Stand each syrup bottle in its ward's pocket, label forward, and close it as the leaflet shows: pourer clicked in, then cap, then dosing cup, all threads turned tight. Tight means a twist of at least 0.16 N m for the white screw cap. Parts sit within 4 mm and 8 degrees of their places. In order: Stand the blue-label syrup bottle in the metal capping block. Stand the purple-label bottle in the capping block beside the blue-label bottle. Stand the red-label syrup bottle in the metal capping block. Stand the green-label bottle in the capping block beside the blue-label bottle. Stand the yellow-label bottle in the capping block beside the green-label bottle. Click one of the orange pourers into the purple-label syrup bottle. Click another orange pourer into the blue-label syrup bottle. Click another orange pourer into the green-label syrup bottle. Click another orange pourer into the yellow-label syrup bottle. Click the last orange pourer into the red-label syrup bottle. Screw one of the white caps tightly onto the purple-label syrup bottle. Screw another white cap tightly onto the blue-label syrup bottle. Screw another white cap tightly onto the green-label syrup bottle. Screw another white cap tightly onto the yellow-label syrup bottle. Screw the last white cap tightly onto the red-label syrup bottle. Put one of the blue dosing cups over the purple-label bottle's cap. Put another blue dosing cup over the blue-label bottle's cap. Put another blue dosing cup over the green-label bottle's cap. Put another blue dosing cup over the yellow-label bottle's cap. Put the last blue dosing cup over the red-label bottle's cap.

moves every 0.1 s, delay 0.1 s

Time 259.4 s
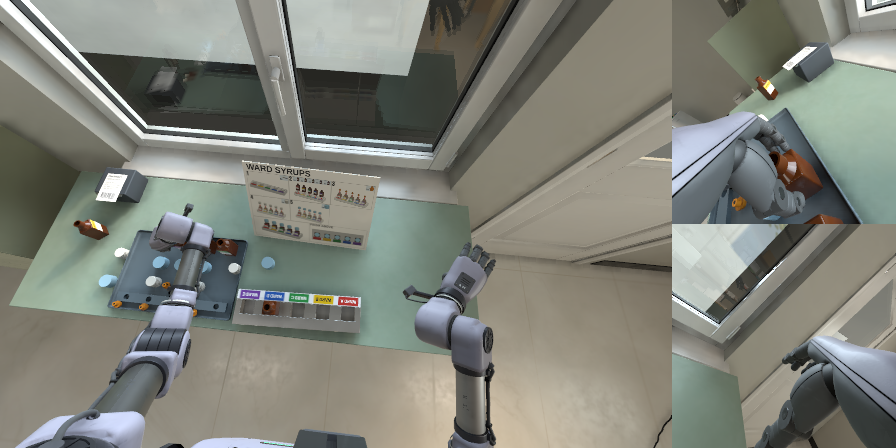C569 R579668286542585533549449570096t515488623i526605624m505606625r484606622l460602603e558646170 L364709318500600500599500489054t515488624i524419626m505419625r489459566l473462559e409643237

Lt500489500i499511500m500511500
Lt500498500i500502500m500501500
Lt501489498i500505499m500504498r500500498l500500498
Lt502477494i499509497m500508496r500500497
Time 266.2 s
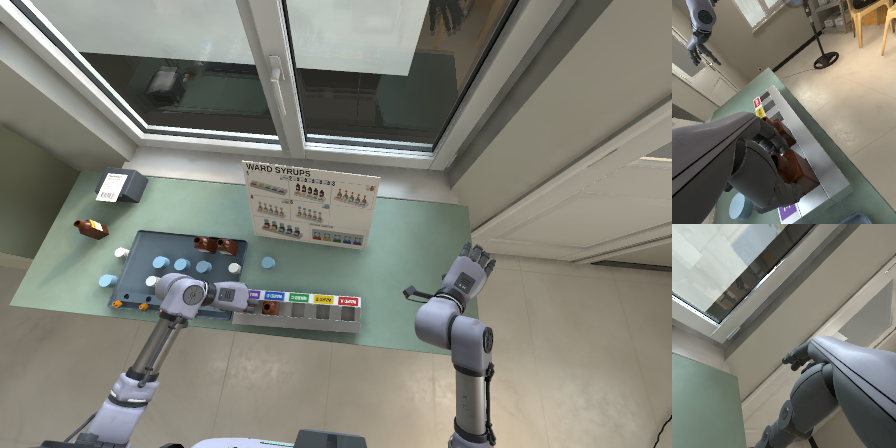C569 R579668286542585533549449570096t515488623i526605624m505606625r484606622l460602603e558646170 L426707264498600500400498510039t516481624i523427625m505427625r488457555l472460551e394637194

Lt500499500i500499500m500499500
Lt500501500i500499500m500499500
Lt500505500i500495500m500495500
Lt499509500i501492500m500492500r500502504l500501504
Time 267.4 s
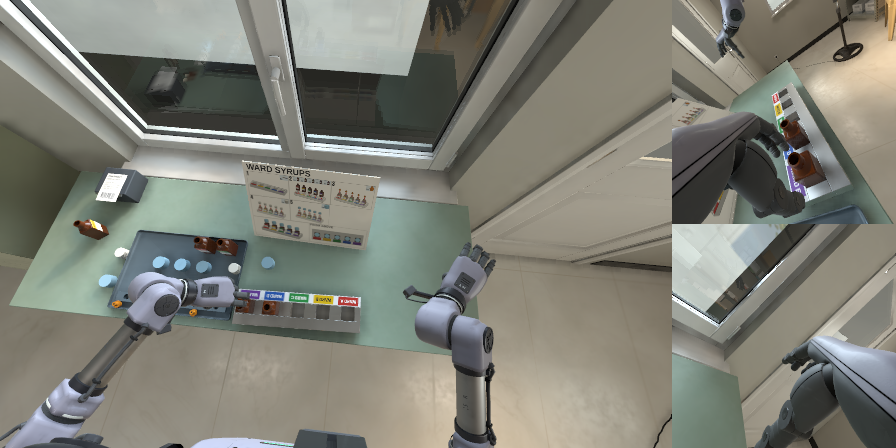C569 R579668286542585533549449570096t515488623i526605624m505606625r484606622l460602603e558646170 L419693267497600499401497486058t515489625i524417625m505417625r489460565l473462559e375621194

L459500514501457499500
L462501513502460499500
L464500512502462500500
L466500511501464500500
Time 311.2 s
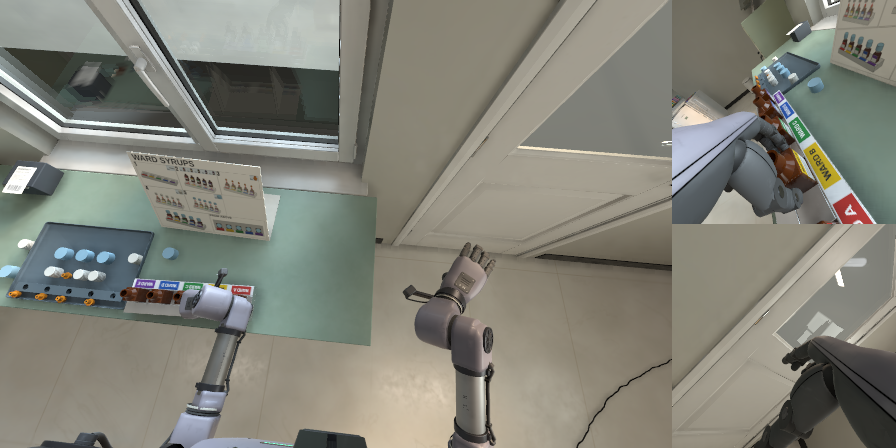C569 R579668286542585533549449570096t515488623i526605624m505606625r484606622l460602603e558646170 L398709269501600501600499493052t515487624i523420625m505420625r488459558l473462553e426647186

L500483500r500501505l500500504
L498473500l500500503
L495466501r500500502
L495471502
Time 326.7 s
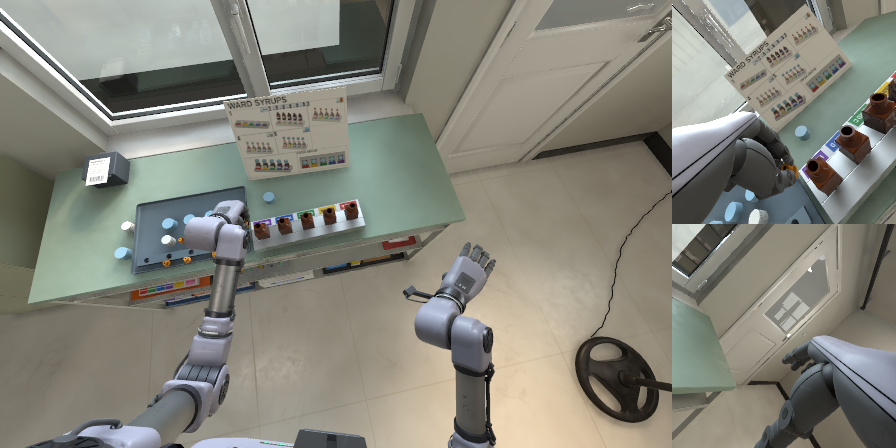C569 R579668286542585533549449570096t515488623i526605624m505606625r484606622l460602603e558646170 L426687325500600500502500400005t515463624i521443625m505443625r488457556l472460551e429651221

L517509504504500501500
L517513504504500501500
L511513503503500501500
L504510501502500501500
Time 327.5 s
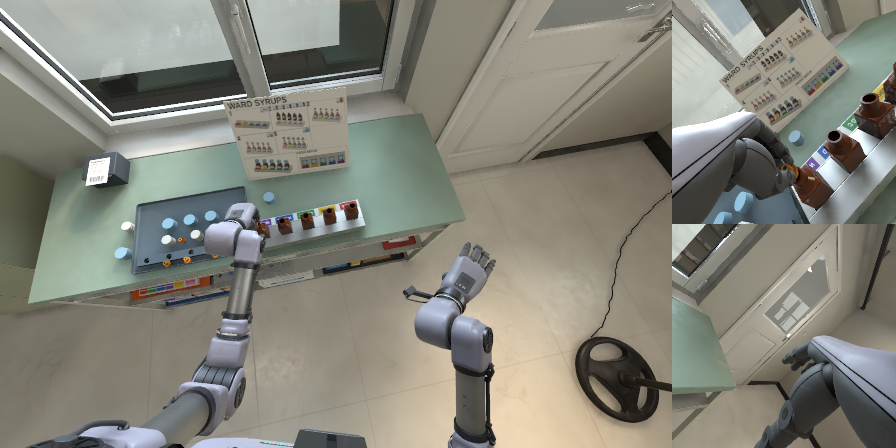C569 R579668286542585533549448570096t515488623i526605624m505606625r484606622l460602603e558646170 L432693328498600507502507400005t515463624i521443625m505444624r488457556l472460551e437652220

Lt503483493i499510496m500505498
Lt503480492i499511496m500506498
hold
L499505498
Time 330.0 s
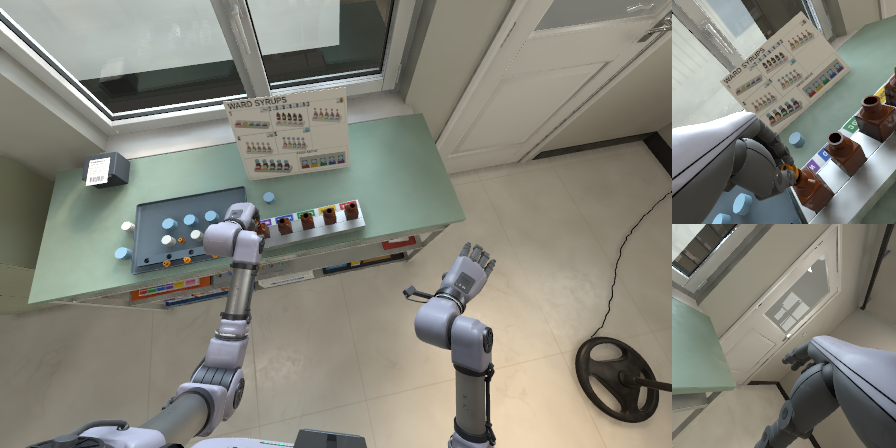C569 R579668286542585533549448570096t515488623i526605624m505606625r484606622l460602603e558646170 L432693328500600508502508400004t515463624i521443625m505444625r488457556l472460551e437652219

Lt503481493i499512495m500506497
hold
L499505497
L496498496498500500500m500505498
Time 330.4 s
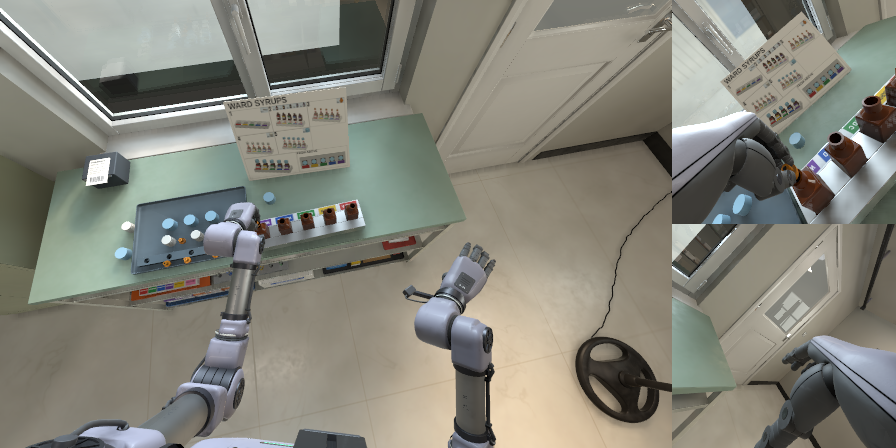C569 R579668286542585533549449570096t515488623i526605624m505606625r484606622l460602603e558646170 L433693328500600508502508400004t515463624i521443625m505444624r488457556l472460551e437652219

L492490496496500500500
L486483496495500500500t503484494i499510496m500504498
L483483496494500500500t502487496i499509497m500503499
L488490496
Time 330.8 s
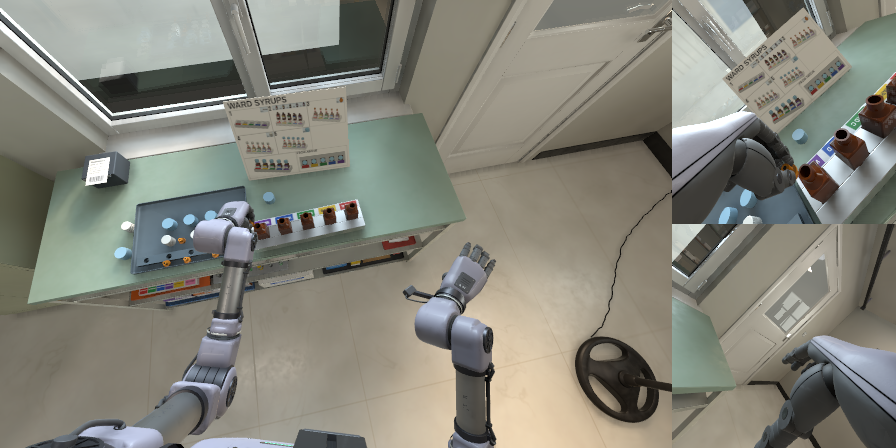C569 R579667286542585533549449570096t515488623i526605624m505606625r484606622l460602603e558646170 L428689326500600503502503400004t515463624i521443625m505444625r488457556l472460551e433652220

hold
L500500500i499509496
hold
hold
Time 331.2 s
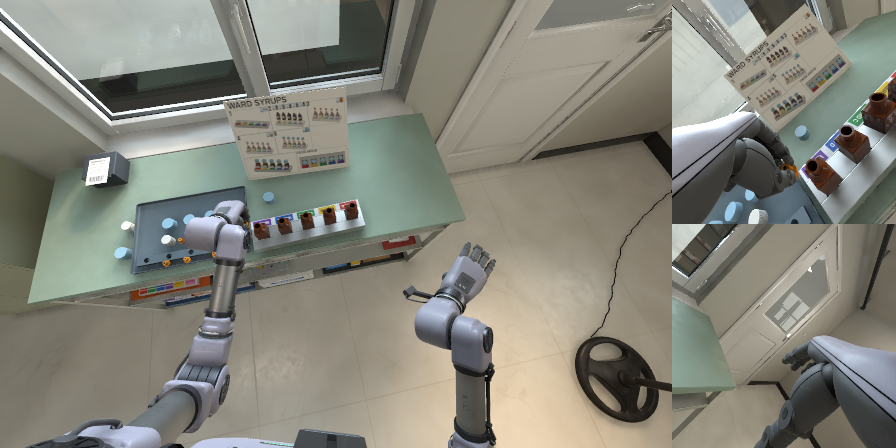C569 R579667286542585533549449570096t515488623i526605624m505606625r484606622l460602603e558646170 L426687325500600500502500400004t515463624i521443625m505443625r488457556l472460551e429651221

hold
hold
L509504501503500500500
L517508503506501501500
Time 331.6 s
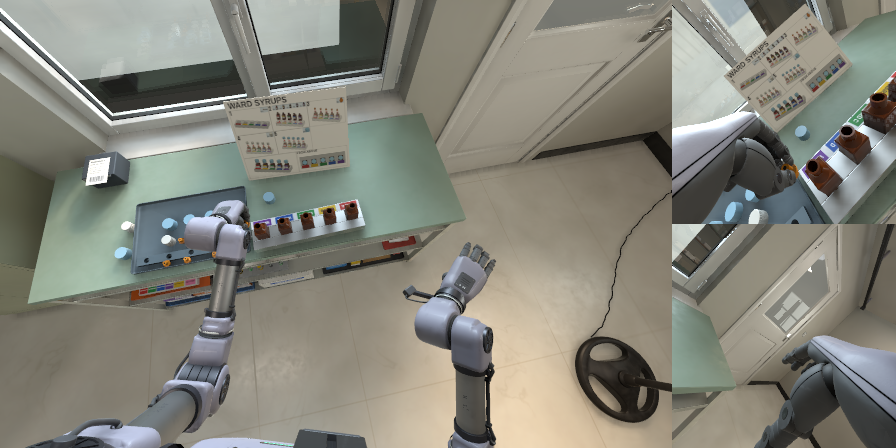C569 R579668286542585533549449570096t515488623i526605624m505606625r484606622l460602603e558646170 L426687326500600501502501400005t515463624i521443625m505443625r488457556l472460551e429651221

L517512502505501501500t502486495i499510496m500504498
L511513502504500500500t502487495i499509496
L505510501
L502506500
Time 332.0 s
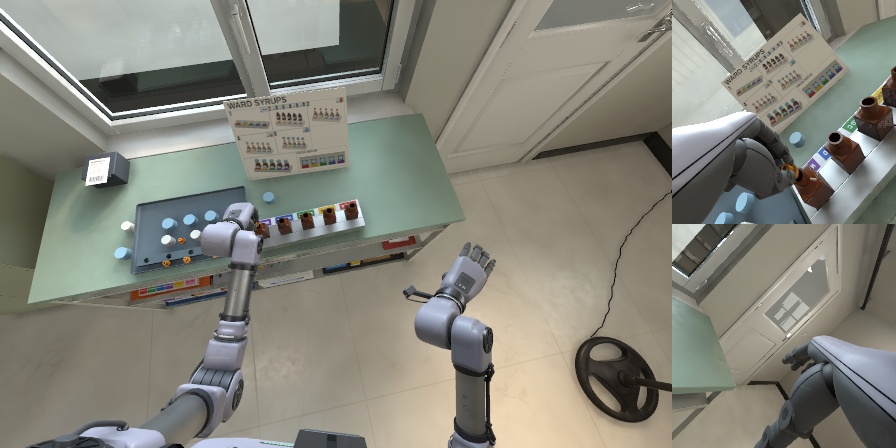C569 R579668286542585533549449570096t515488623i526605624m505606625r484606622l460602603e557646170 L432692327500600508502508400004t515462624i521443625m505443625r488457556l472460551e436652219

L500506500
L499507500
hold
L500501500
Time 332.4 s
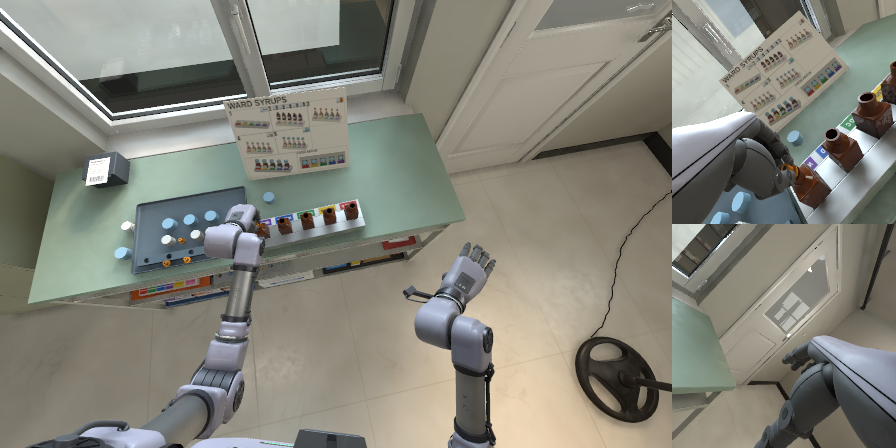C569 R579668286542585533549449570096t515488623i526605624m505606625r484606622l460602603e558646170 L433695327500600508502508400004t515462624i521443625m505444625r488457556l472460551e437652218

hold
hold
L500503500
L500505500
L500507499
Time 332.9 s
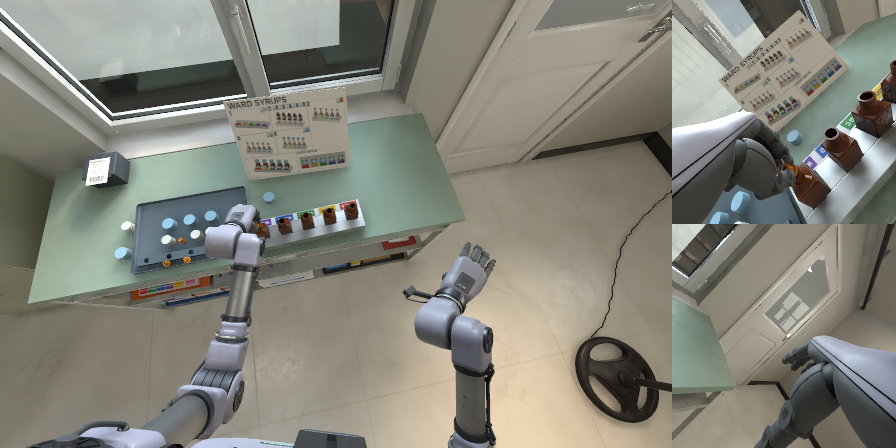C569 R579668286542585533549449570096t515488623i526605624m505606625r484606622l460602603e558646170 L433695327500600508502508400004t515462624i521443625m505444625r488457556l472460551e437652218

L500507498
L500509497t503484494i499510496m500504498
L500511497t503482494i499511496m500505498
Lt503481493
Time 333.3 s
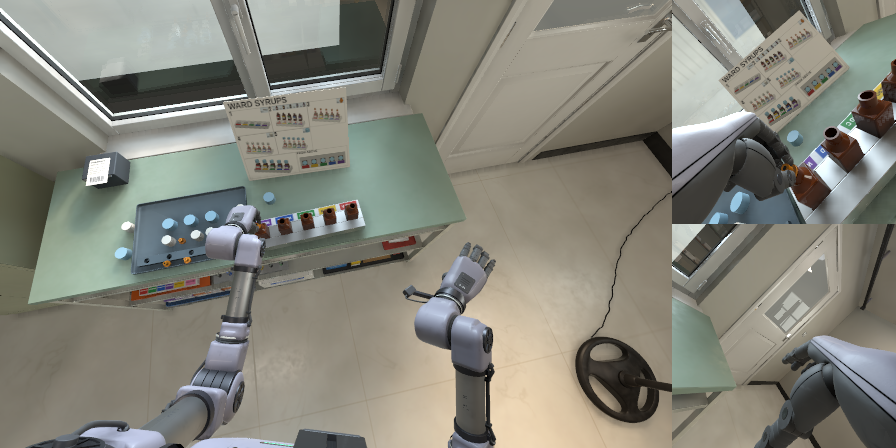C569 R579668286542585533549448570096t515488623i526605624m505606625r484606622l460602603e558646170 L433696327500600509502509400004t515463624i521443624m505444624r488457556l472460551e437652218

Lt502480492i499509497m500508496
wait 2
L500507498t501490497i500505499m500504499
L500504498t500501500i500501500m500500501
L500501499i500499500m500499500
L500500500t500501500
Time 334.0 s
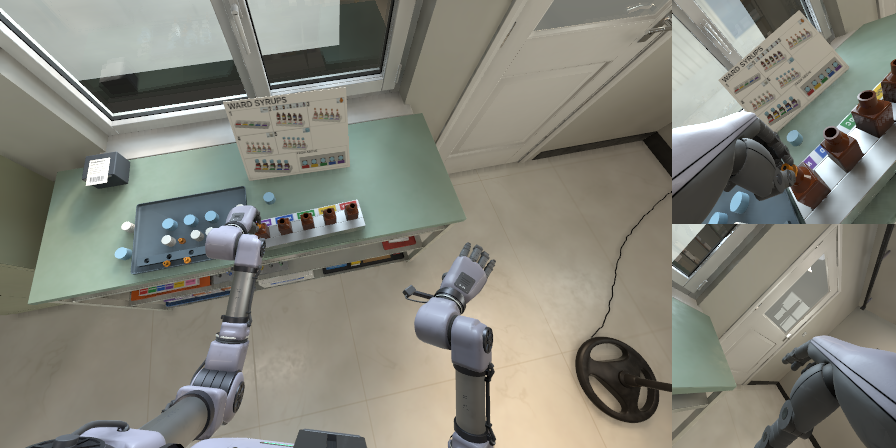C569 R579668286542585533549449570096t515488623i526605624m505606625r484606622l460602603e558646170 L433696327500600509502509400005t515463624i521443625m505444625r488457556l472460551e437652218

L500500500t500501500i500499500m500498500
Li500499500
Lt500505500i500495500m500494500r500500501
Lt500508500i501492500m500492500r500502505l500501504
Li501494500r500503506
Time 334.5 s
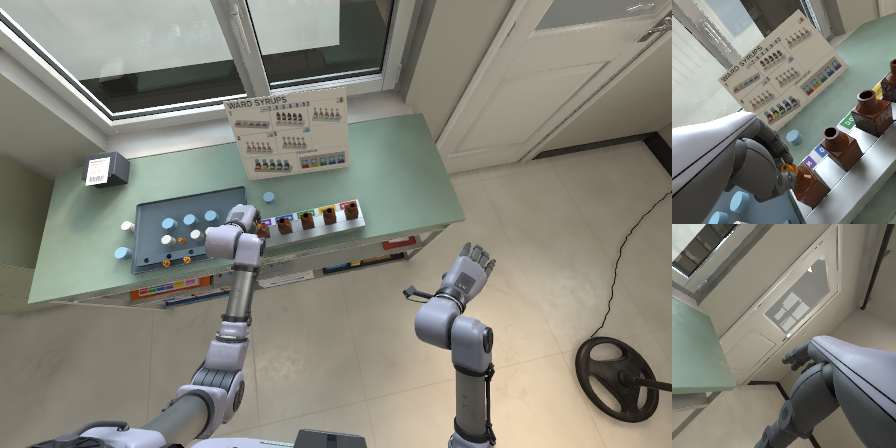C569 R579667286542585533549449570096t515488623i526605624m505606625r484606622l460602603e558646170 L433696327500600508502508400010t515465624i522440625m505441625r488457556l472460551e437652218

L500493500t500503500i500498500m500498500r500502507l500501505
L500482500t500501500i500500501m500499500r500501506l500501504
L488478496500496500500m500500501l500501504
L467483488499488500500
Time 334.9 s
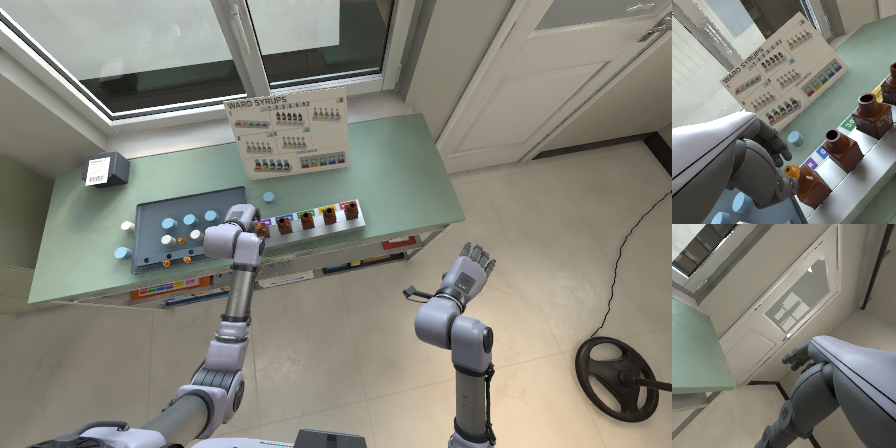C569 R579667286542585533549449570096t515488623i526605624m505606625r484606622l460602603e558646170 L433692327500600508502508400022t515472624i522434625m505435625r489460564l473461557e437652218

L448494480498482500500
L438505477498479500500
L435512476498478500500
L435514476498477500500
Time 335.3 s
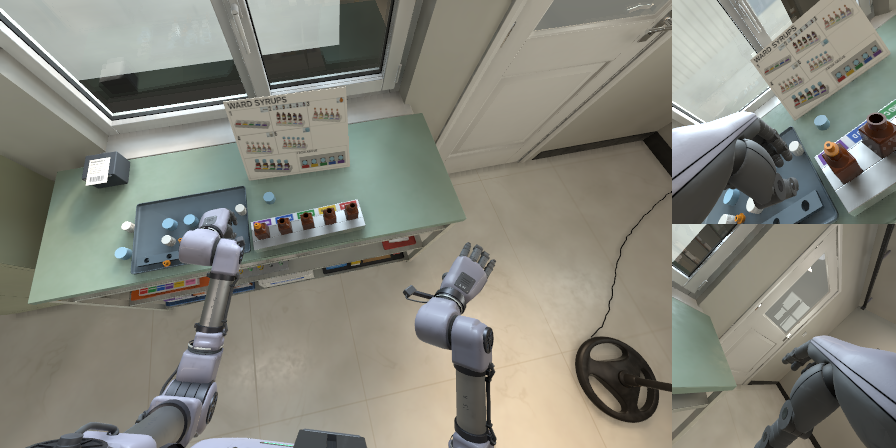C569 R579668286542585533549449570096t515488623i526605624m505606625r484606622l460602603e558646170 L413689320498600506525506403023t515472624i522434626m505434626r489460566l473462559e421650212

L435513476499477499500
L435514476499477499500
L435514476498477500500
L434514476498476500500
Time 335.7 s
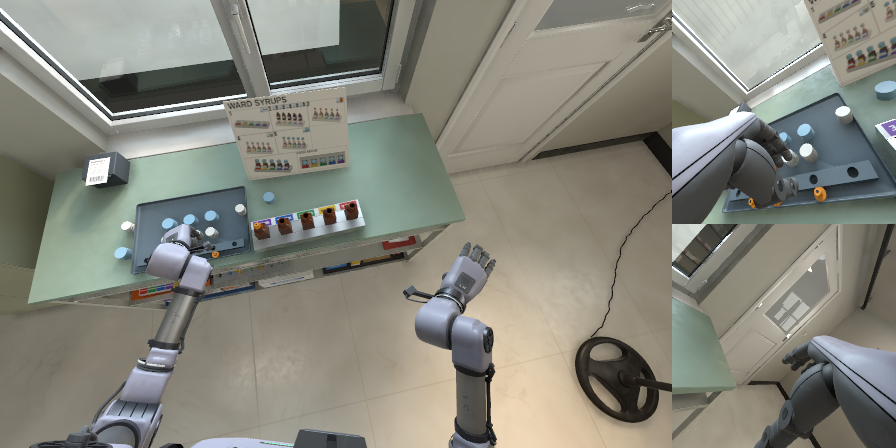C569 R579668286542585533549449570096t515488623i526605624m505606625r484606622l460602603e558646170 L385695309499600503555503417023t515472624i522434626m505434626r489460566l473462559e399642205

L436513476499477499500
L438512477499478499500
L448510480499482500500
L462508486499486500500
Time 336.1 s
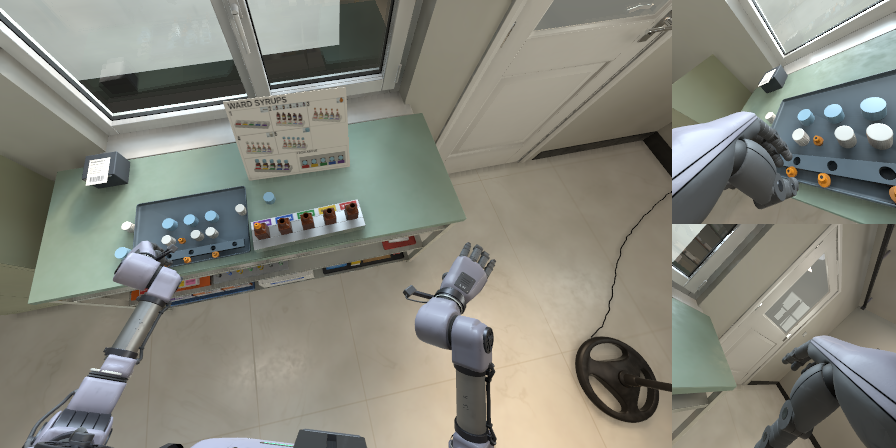C569 R579668286542585533549449570096t515488623i526605624m505606625r484606622l460602603e558646170 L358700299500600500580500440023t515472624i522434626m505434626r489460566l473462559e384632204

L477506491499491500500
L490502496
hold
hold
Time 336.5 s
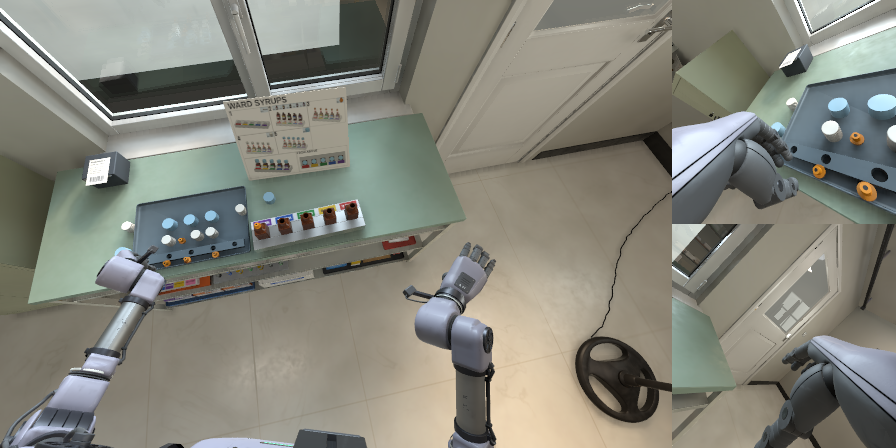C569 R579668286542585533549449570096t515488623i526605624m505606625r484606622l460602603e558646170 L346703295500600500588500452023t515472624i522434626m505434626r489460566l473462559e381629205

hold
hold
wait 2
L501507504
L502515509
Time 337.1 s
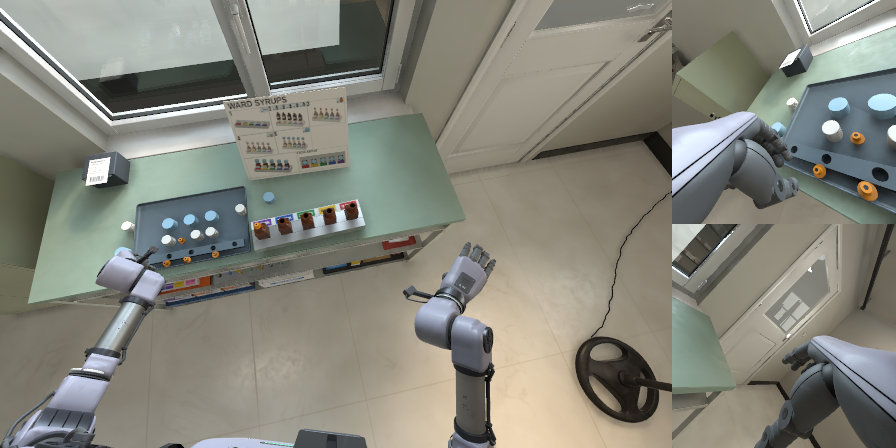C569 R579668286542585533549449570096t515488623i526605624m505606625r484606622l460602603e558646170 L347703295500600499587500452023t515472624i522434626m505434626r489460566l473462559e381629205

L503522514501500500500
L503525515
L503526511
L502525507
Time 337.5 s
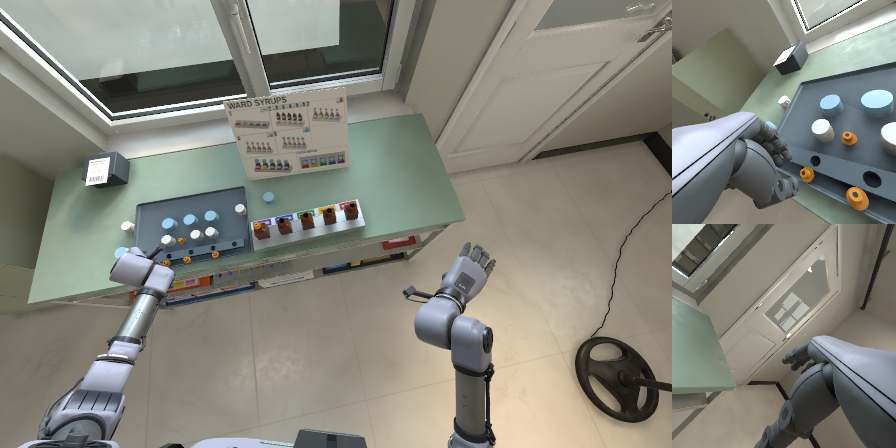C569 R579667286542585533549448570096t515488623i526605624m505606625r484606622l460602603e557646170 L347711300500600500587500451023t515472624i522434626m505434626r489460566l473462559e389636212

L501520502
L500515500
L500508500
hold
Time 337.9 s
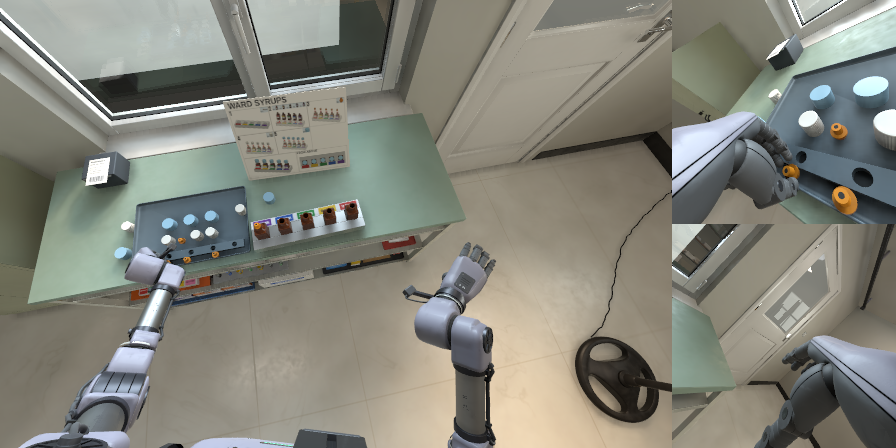C569 R579668286542585533549448570096t515488623i526605624m505606625r484606622l460602603e557646170 L348720301500600500587500451023t515472624i522434626m505434626r489460566l473462559e395640218

hold
hold
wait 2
Lt500498501i499506500m500504500
Lt500497501i499507500m500506500
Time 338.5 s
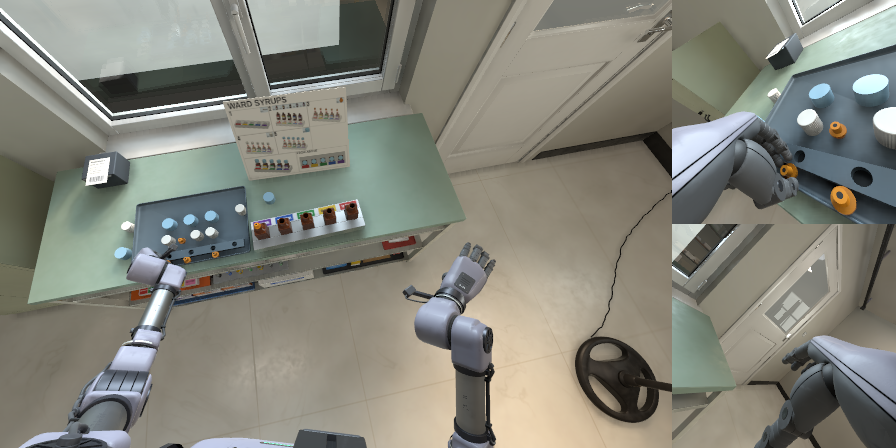C569 R579668286542585533549449570096t515488623i526605624m505606625r484606622l460602603e558646170 L348721302500600500587500451023t515472624i522434626m505435626r489460566l473462559e396640218

Lt500496500i499508499
Lt500494500i499508499m500506500
Lt500494500i500503500m500506500
Lm500506500
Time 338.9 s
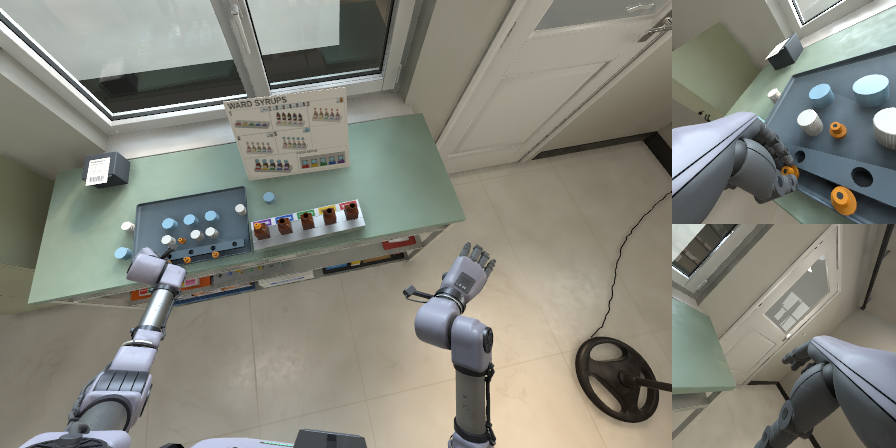C569 R579668286542585533549449570096t515488623i526605624m505606625r484606622l460602603e558646170 L348721302500600500587500451010t515467625i521443626m505441626r489460566l473462559e396640218

L500501499t501495498i500503499m500503498
Lt502488495i499508497m500507495r500499498l500500498
Lt502480492i499511495m500510493r500500497
Lt502480492l500500497
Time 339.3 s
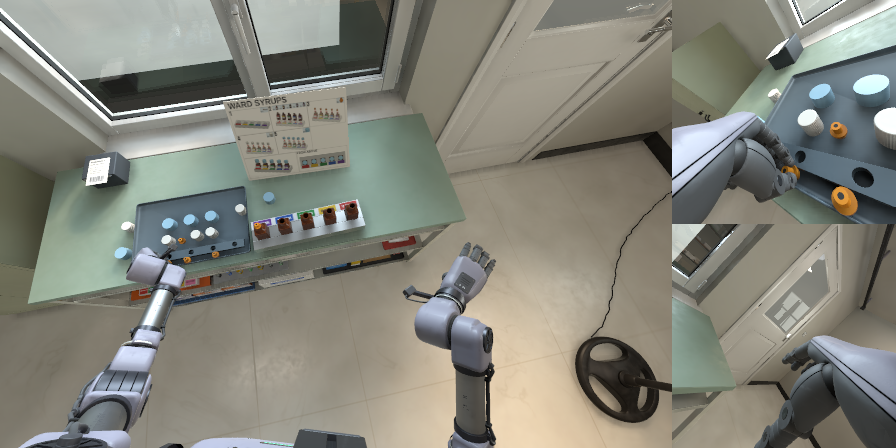C569 R579668286542585533549449570096t515488623i526605624m505606625r484606622l460602603e558646170 L348720302500600500587500451006t515465624i521444626m505444625r489460565l473462558e395640218

Li499512495m500508497r500500497
Lr500500497l500500498
Lt502482493i499513495l500500498
Lm500508496r500499497l500500498
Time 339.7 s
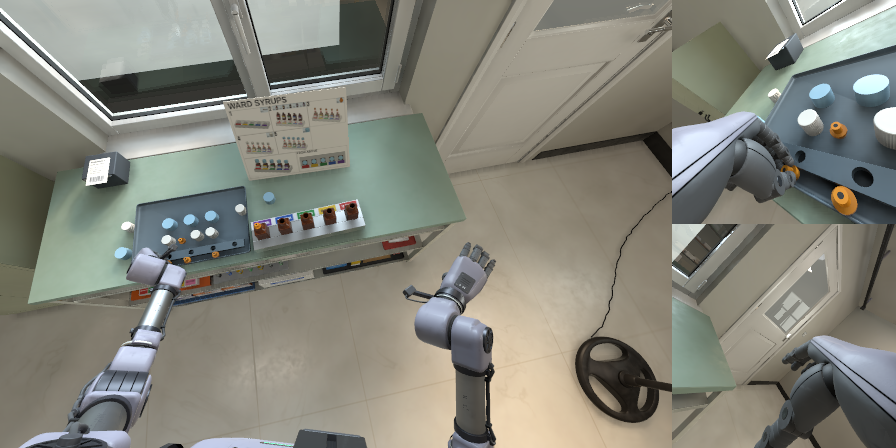C569 R579668286542585533549449570096t515488623i526605624m505606625r484606622l460602603e558646170 L348721302500600500587500451005t515464623i521444625m505444625r489460561l473462556e395640218

hold
L500495500r500499497l500499498
L500485500
L507475507500504500500
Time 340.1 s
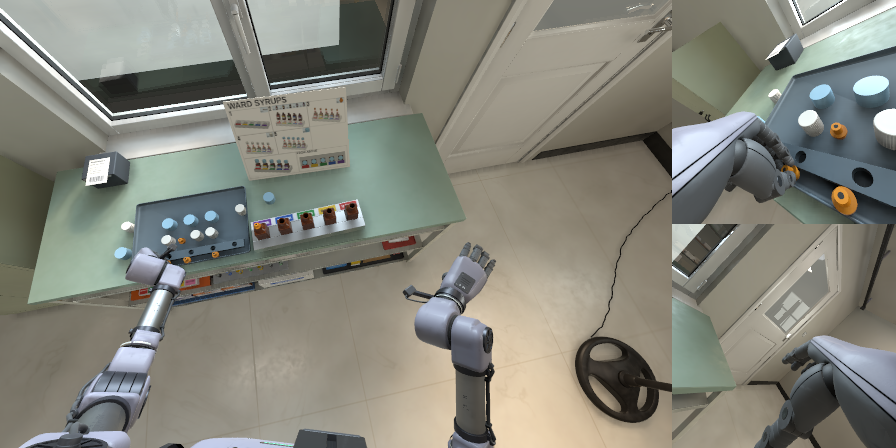C569 R579668286542585533549449570096t515488623i526605624m505606625r484606622l460602603e557646170 L348719301500600500588500452005t515464623i521444625m505444625r488459558l473461553e395640218

L519469520500512500500r500499499l500499498
L532472533500520499500
L541480542500526499500
L546484547500529500500
